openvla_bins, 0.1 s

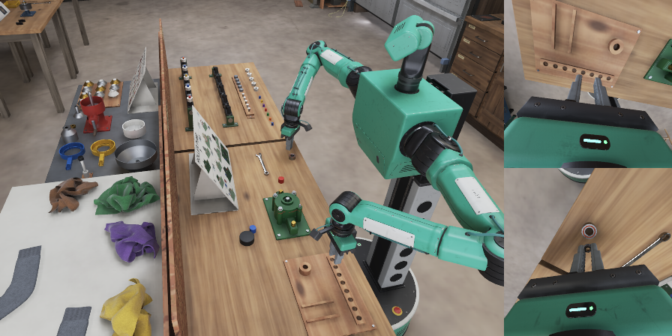R 177 -103 1782, -1 78 63, -51 53 -68, 12. L 256 271 1151, 0 78 62, -27 -60 75, 24. Base. Camera 1083, 1 -78 -62

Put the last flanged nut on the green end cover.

128 135 114 128 116 119 0 128 128 128 128 128 128 56 128 128 128
